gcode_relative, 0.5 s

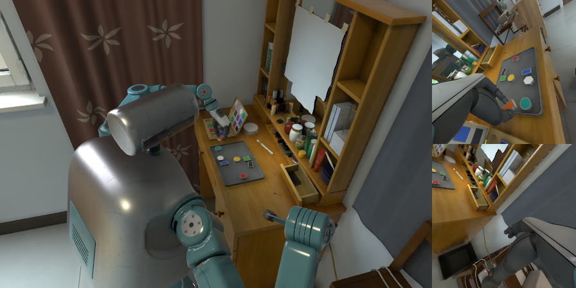R 332 -436 226, 0 0 -100, 100 0 0, 96, tips 15 -12 123, 21 106 124, 4 106 125. L 591 198 62, 0 0 -100, -23 97 0, 6, tips 15 -32 124, 16 -61 125, 7 -45 63. Base. Camera -105 -576 877, 50 58 -64, 76 -65 0

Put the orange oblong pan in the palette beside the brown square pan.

T2 G91 G1 X45.6 Y69.9 Z-0.4 A-0.1 B0.0 C19.7 S0.0
